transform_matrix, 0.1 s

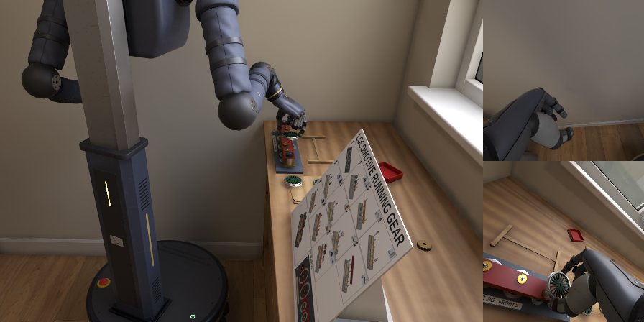R 269 -402 862, 0 -1 -100, 19 -98 1, 33, tips 15 12 125, 15 75 126, 6 45 62, -10 42 56, -22 42 51. L 204 317 749, 0 0 -100, -70 -72 0, 10, tips 15 -29 124, 15 -64 126, 6 -44 74, -10 -40 66, -22 -39 59. Base. Camera -894 -719 1418, 80 34 -49, 40 -92 1
right matrix: 0.982 0.191 0.001 0.269 0.191 -0.981 -0.007 -0.402 0.000 0.007 -1.000 0.862; gripper: 0.033; thumb: 0.015 0.012 0.125; index: 0.015 0.075 0.126; middle: 0.006 0.045 0.062; ring: -0.010 0.042 0.056; little: -0.022 0.042 0.051
left matrix: 0.716 -0.698 -0.002 0.204 -0.698 -0.716 -0.003 0.317 0.001 0.003 -1.000 0.749; gripper: 0.010; thumb: 0.015 -0.029 0.124; index: 0.015 -0.064 0.126; middle: 0.006 -0.044 0.074; ring: -0.010 -0.040 0.066; little: -0.022 -0.039 0.059
base: 0.000 0.000 0.000

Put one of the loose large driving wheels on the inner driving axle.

right matrix: 0.947 0.322 0.001 0.313 0.322 -0.947 0.003 -0.383 0.002 -0.002 -1.000 0.864; gripper: 0.018; thumb: 0.015 0.025 0.123; index: 0.016 0.064 0.124; middle: 0.006 0.044 0.063; ring: -0.010 0.041 0.057
left index: 0.015 -0.064 0.125; little: -0.021 -0.039 0.059
